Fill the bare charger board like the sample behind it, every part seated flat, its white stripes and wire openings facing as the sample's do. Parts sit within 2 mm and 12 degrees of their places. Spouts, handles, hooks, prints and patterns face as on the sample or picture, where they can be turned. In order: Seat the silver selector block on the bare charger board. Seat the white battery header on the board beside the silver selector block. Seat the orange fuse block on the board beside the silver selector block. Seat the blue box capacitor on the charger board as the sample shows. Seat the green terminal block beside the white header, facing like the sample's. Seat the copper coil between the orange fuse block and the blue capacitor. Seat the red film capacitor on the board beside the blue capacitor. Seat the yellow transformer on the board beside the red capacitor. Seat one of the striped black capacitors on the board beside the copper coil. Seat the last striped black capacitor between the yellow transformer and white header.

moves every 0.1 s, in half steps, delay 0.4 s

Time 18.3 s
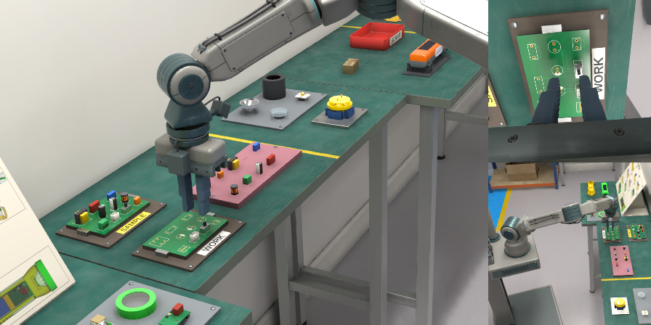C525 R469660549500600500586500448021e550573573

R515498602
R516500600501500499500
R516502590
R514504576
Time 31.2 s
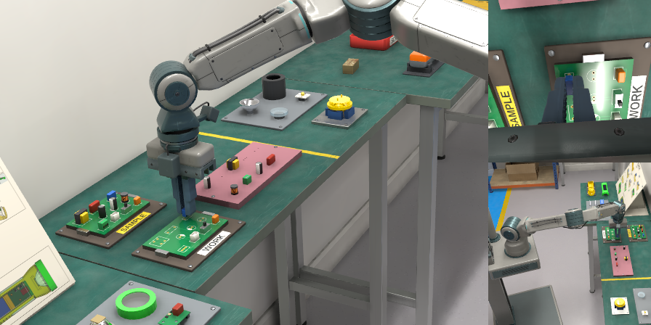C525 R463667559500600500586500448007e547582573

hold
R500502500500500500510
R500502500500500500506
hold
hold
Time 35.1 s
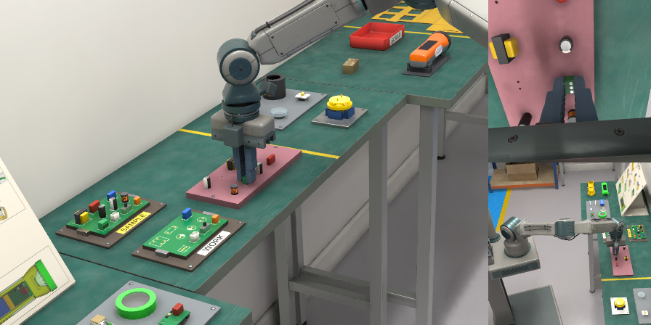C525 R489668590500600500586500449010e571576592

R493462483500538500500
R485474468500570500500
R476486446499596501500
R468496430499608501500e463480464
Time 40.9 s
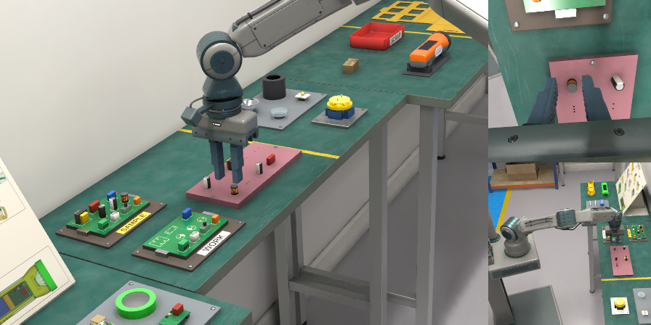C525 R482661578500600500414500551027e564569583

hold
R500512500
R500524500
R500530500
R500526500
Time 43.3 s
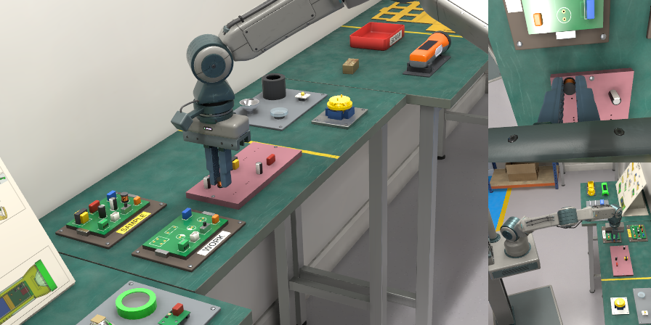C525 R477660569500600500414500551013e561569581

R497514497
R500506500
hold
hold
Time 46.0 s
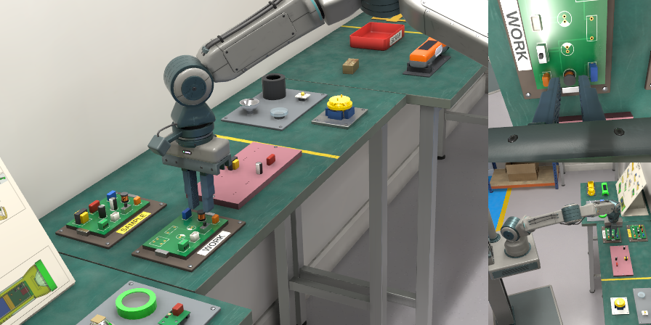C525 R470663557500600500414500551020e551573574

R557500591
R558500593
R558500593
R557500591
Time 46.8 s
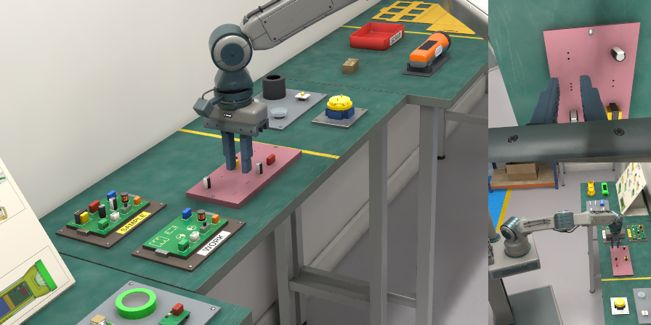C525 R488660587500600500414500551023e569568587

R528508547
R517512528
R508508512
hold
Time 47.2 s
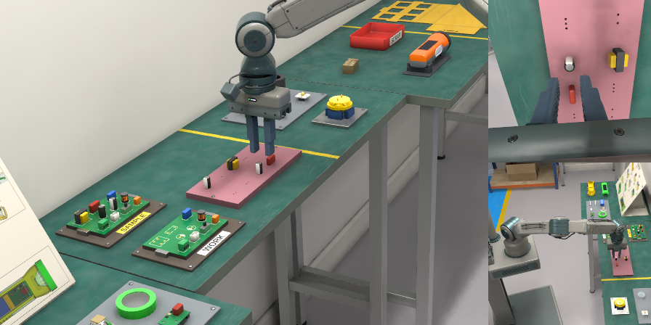C525 R498660605500600500414500551023e579569593

hold
hold
R497514500
R497526500
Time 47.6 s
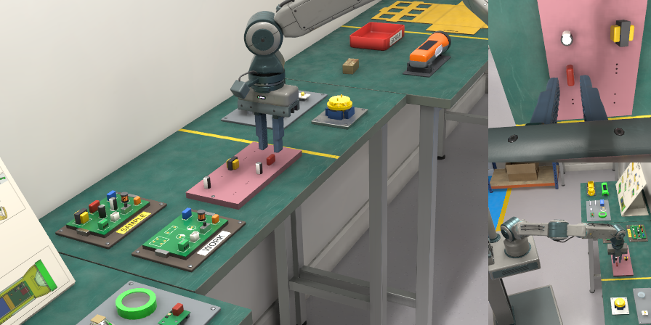C525 R501662610500600500414500551023e583570595

R497530500
R500524500
R500518500
R500512500500502500478
R500506500
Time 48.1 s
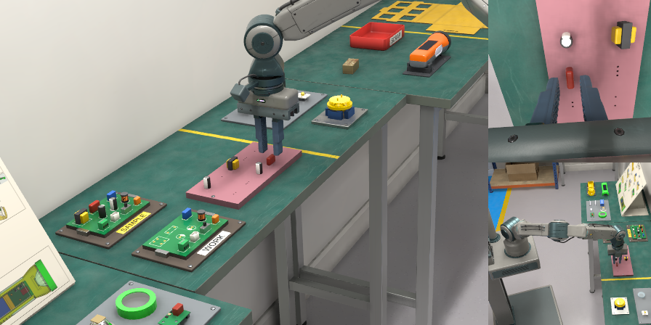C525 R501665610500600500414500551023e582572595

R500502500500500500500
hold
hold
hold
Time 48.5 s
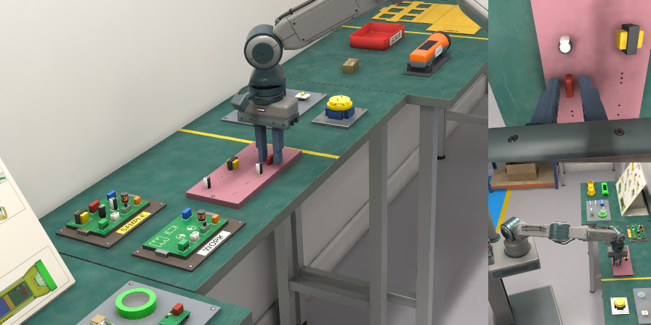C525 R501669610500600500414500552011e581574596

hold
R500490500
R500476500
R498462494
R492460488
R478466472
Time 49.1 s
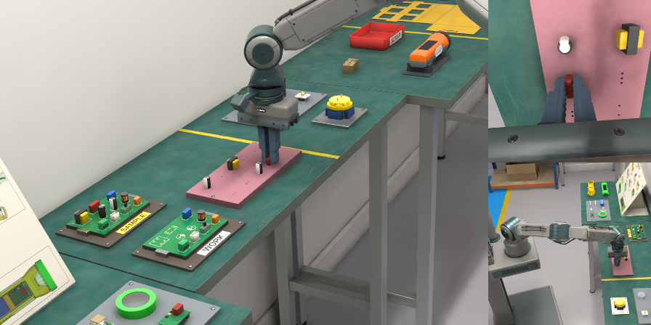C525 R501669610500600500414500552008e581574596

R463478452
R449488430
R439496415
R432500408
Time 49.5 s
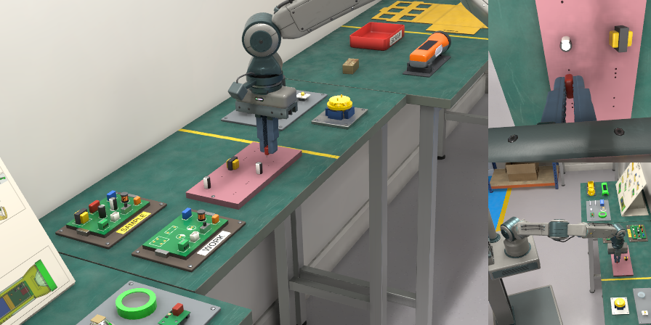C525 R500662608500600500414500552008e582571595

R429502408
R431500409
R432498408
R432498408
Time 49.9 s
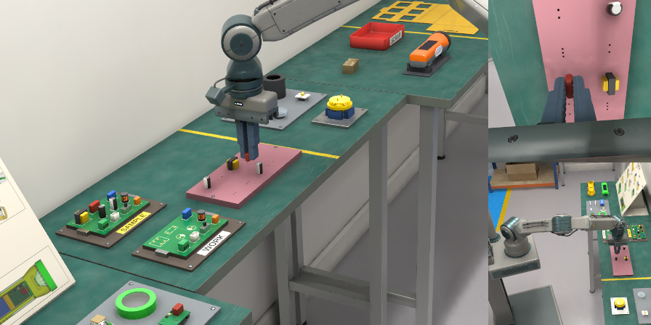C525 R489659594500600500414500552008e574569590

R432500408
R432502408
R433500409
R441504421
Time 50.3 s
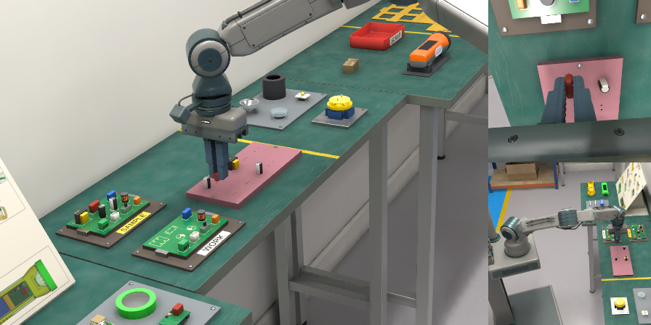C525 R476659575500600500414500552008e561571582

R454508439
R471518461
R486524481
R495522494
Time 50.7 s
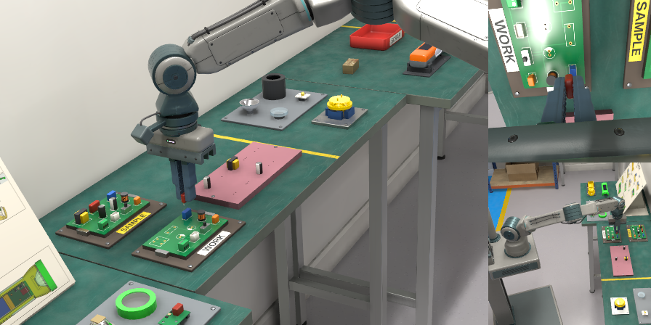C525 R462660556500600500414500552008e548575571

R499514499
R500508500
hold
hold
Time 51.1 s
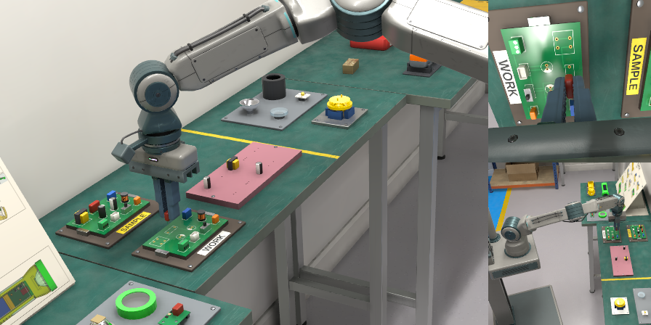C525 R457663549500600500414500552008e541580564

hold
R500504500
R500510500
R500514500
R500512500
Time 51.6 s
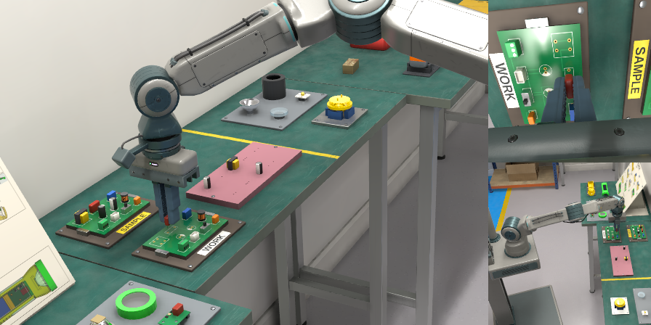C525 R457665549500600500414500552008e541581564

R500510500
R500510500
hold
hold
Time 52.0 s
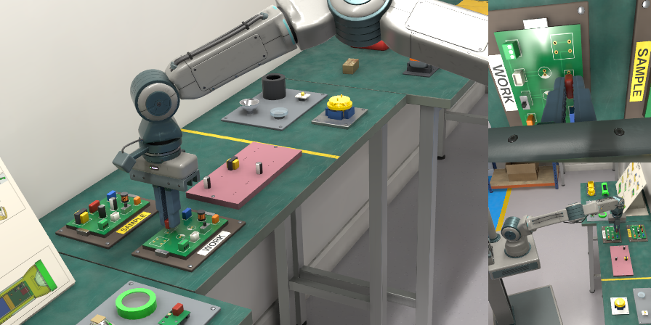C525 R457667549500600500414500552008e540582564

R500502500500500500510
R500502500500500500506
hold
hold
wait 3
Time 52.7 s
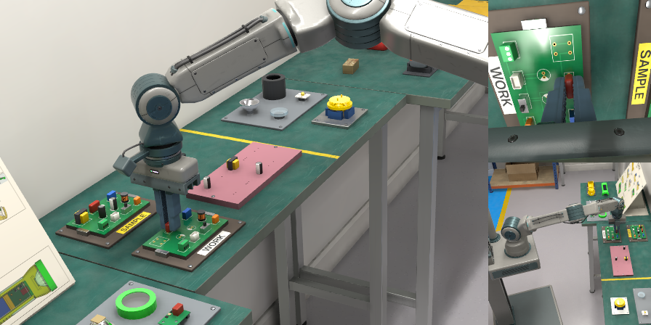C525 R457668549500600500414500552008e540583564

hold
R500486500
R501472501
R502462506
R506464513500500500520
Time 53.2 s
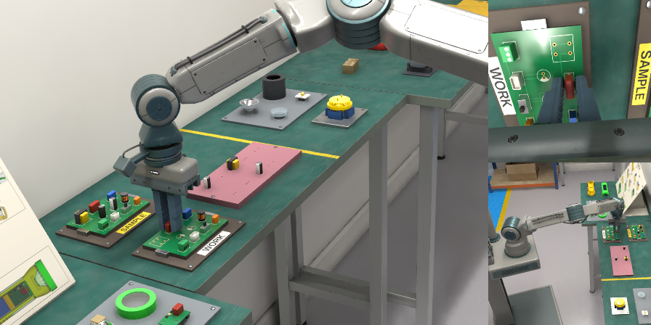C525 R457669549500600500414500552014e540583564

R514472531
R524484551
R536492577
R542498593
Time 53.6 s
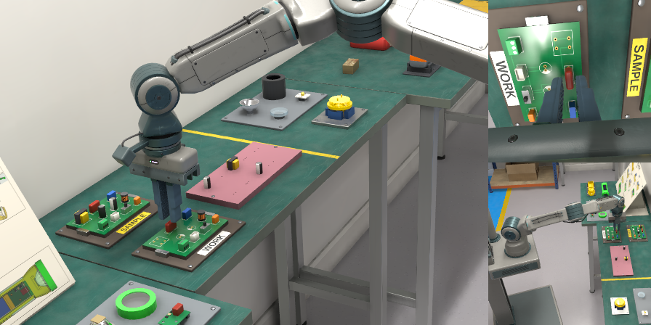C525 R457663550500600500414500552015e541580564

R545500602
R545500602
R546500601
R546500601
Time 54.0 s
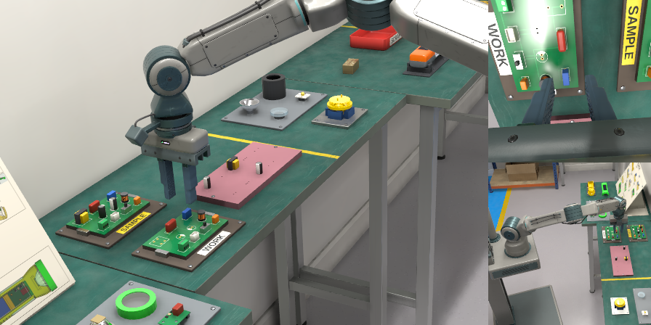C525 R462660562500600500414500552034e546577570

R546500601
R545500599
R541502592
R533504577
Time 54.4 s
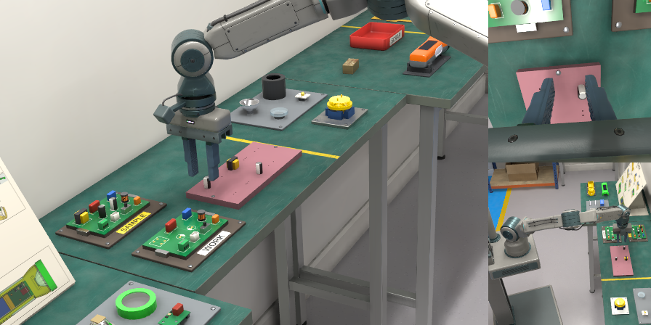C525 R471660582500600500414500552034e555576580

R522508552
R514510531
R506508513
hold
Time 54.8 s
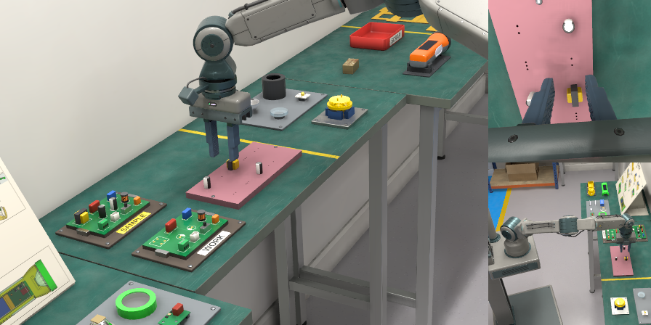C525 R480660602500600500414500552034e564578587

hold
hold
R500512500
R500524500
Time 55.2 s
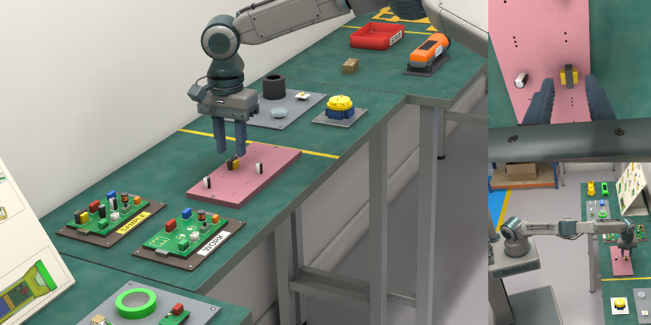C525 R482662608500600500414500552034e566580590

R500530500
R500526500
R501518499
R501512499500500500466
R500506500
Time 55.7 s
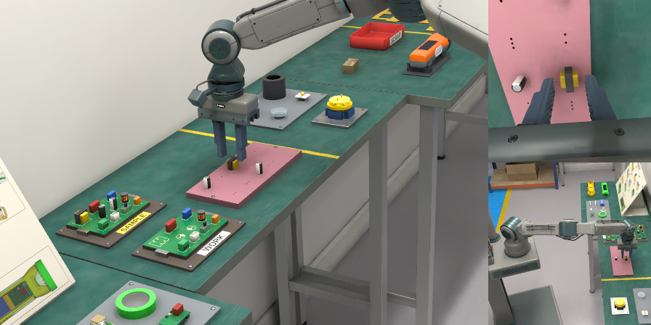C525 R482665608500600500414500552034e566581590

hold
hold
R500502500
hold
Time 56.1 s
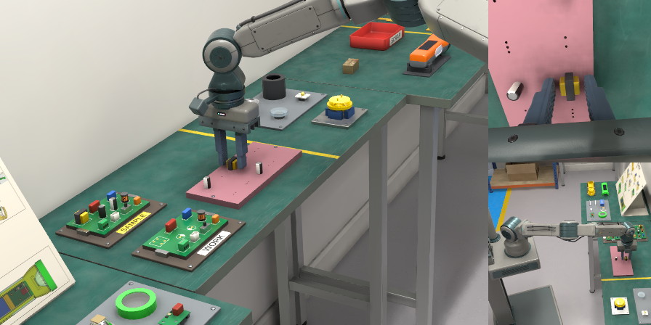C525 R482669608500600500414500552020e565583590

hold
R500490500
R500476500
R498462494
R494458487
R485466468
R476478446
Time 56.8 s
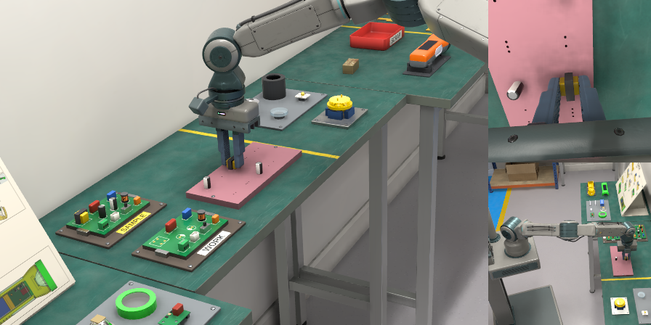C525 R482668608500600500414500552020e565583590

R465490421
R458494407
R454500399
R452500398
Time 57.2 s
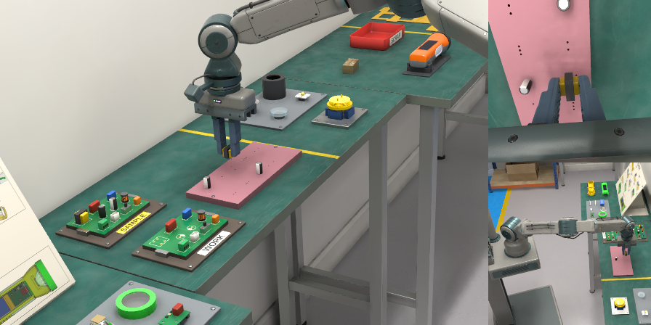C525 R480660603500600500414500552020e565579589

R453500398
R454500397
R454500397
R454500397
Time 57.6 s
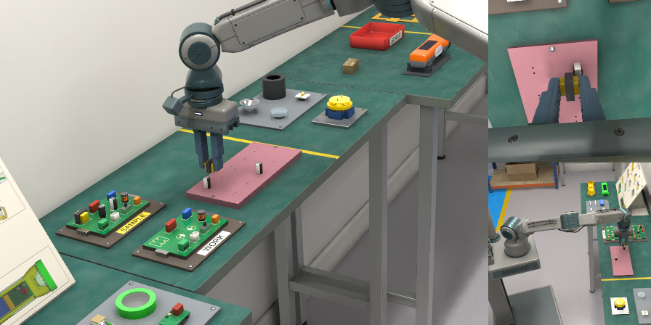C525 R472660585500600500414500552020e559576583

R453500398
R455500401
R460504413
R468508430
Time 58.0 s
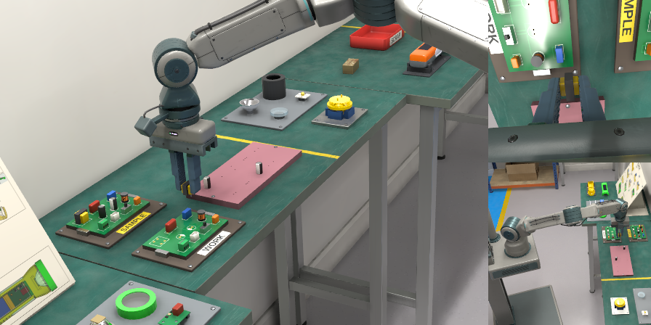C525 R463659564500600500414500552020e549577573

R480518456
R491524478
R498522494
R499514499
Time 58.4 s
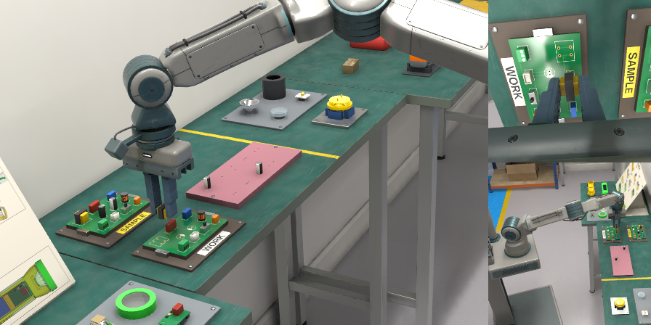C525 R455660544500600500414500552020e540579562

hold
hold
R501500501
hold
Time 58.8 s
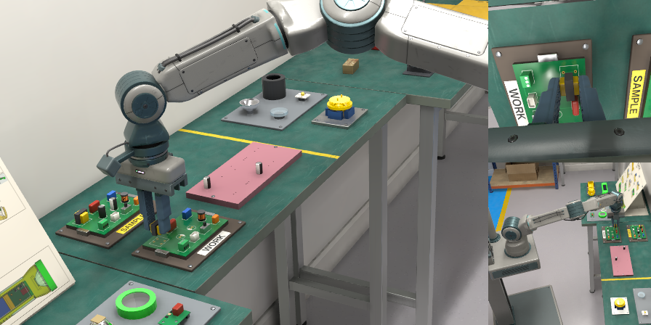C525 R453664540500600500414500552020e536582558

hold
R500504500
R500510500
R500514500
R500512500
R500510500
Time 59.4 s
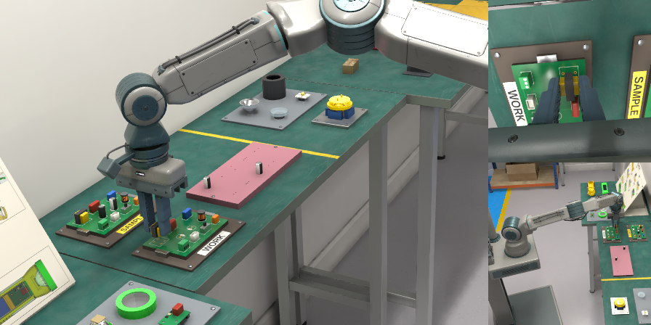C525 R453665540500600500414500552020e536583558

R500510500
hold
hold
hold
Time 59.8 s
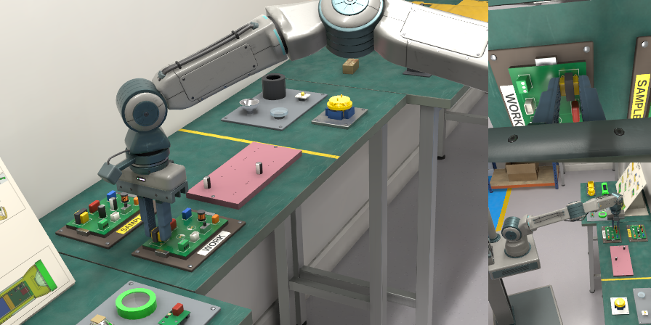C525 R453667540500600500414500552020e536584558

R500502500500500500510
R500502500500500500506
hold
hold
hold
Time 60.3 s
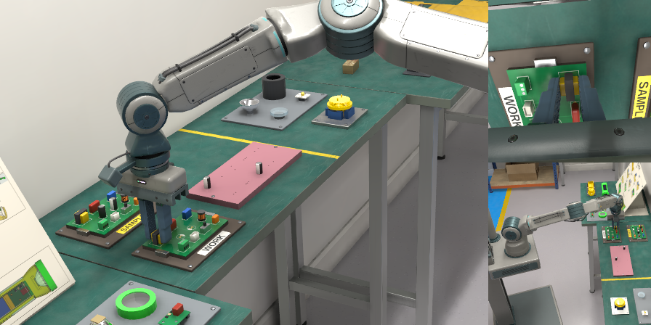C525 R453668540500600500414500552020e536585558

hold
R500486500
R501472501
R504462504
R509462510
R521474527
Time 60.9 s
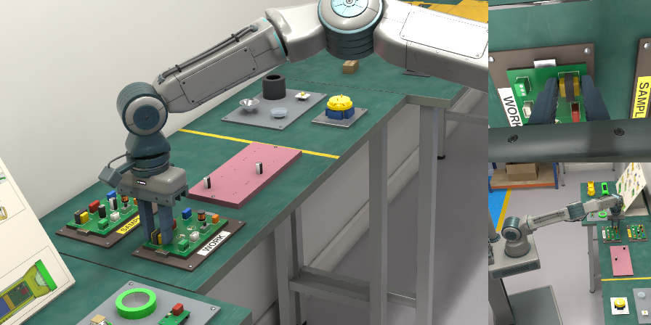C525 R453669540500600500414500552026e536585558

R533486546
R548496567
R557498580
R564500588
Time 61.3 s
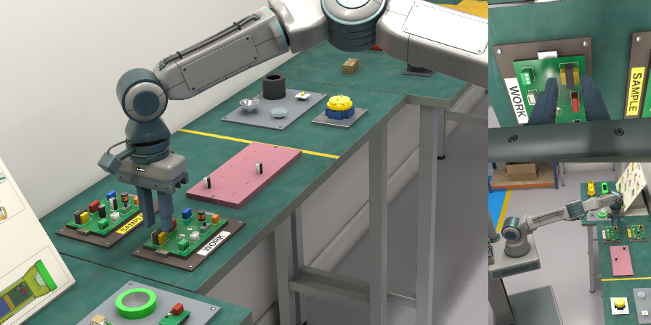C525 R453662541500600500414500552026e537581559

R565500589
R565500589
R564500588
R564500588
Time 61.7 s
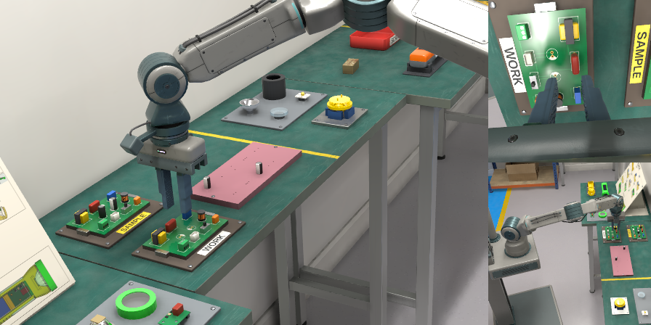C525 R462660553500600500414500552026e546576569

R564500588
R565500589
R561500587
R556502579
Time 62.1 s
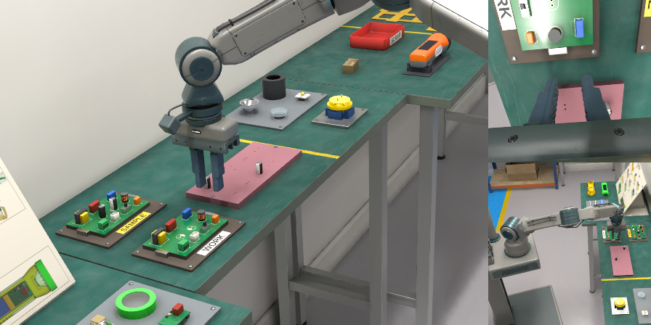C525 R475660571500600500414500552026e558572580

R548504567
R534508545
R520512525
R506510510
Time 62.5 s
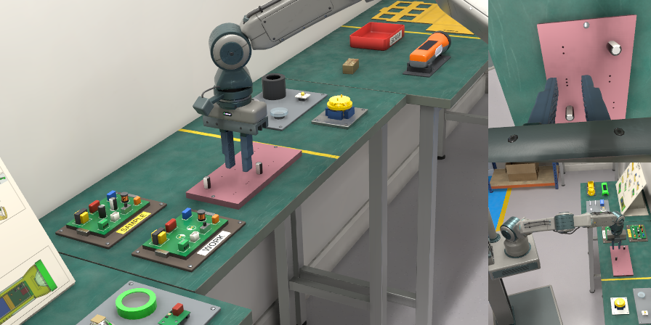C525 R488660589500600500414500552026e571570588

hold
R501500501
hold
hold
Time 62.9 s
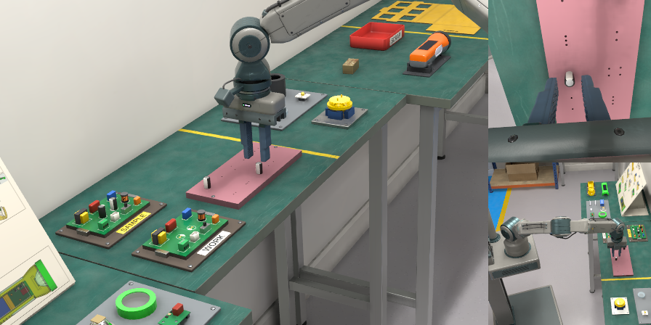C525 R495662599500600500414500552026e577570592

R500510500
R500522497
R500526497
R500522500
R499516501
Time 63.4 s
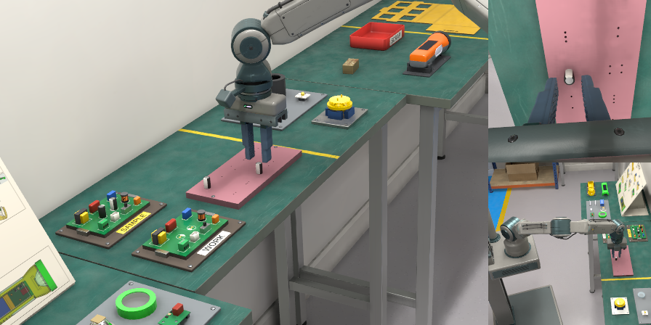C525 R495663600500600500414500552026e577570593

R500510500500500500474
R500506500
hold
hold
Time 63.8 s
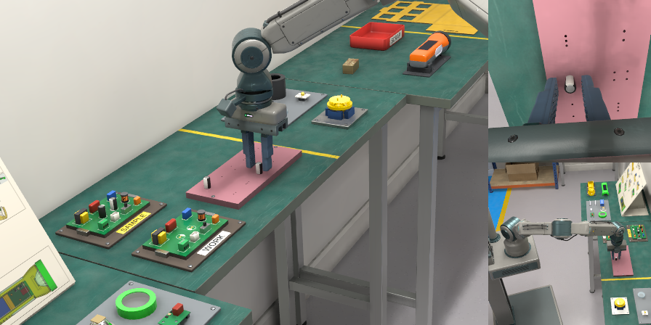C525 R495667600500600500414500552026e577573593

R500490500
R500478500
R499462496
R495458488
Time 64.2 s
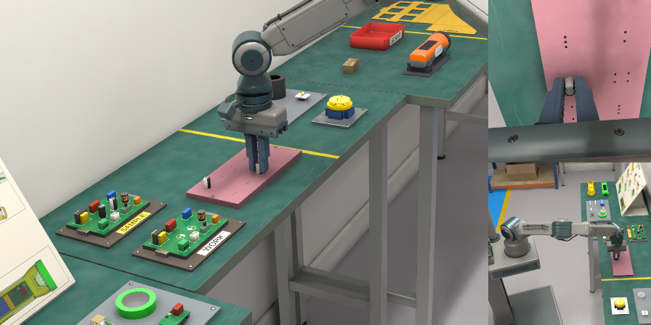C525 R495668600500600500414500552012e576573593

R483466472
R472478453
R459490432
R448496417
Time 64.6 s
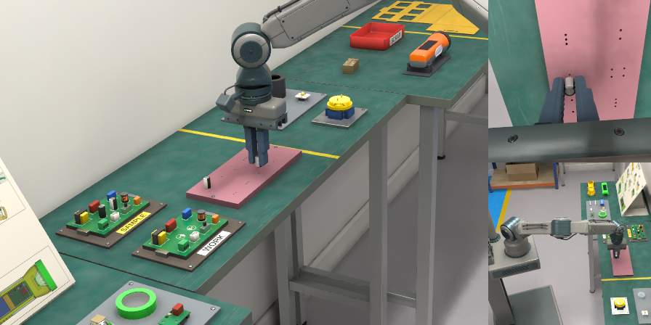C525 R495663599500600500414500552012e577571593

R445500410
R445500410
R445500410
R445500410
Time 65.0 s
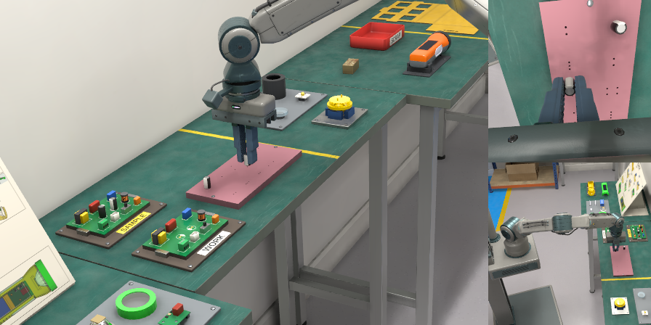C525 R489659589500600500414500552012e573568589

R446500409
R447500413
R455504425
R463510440
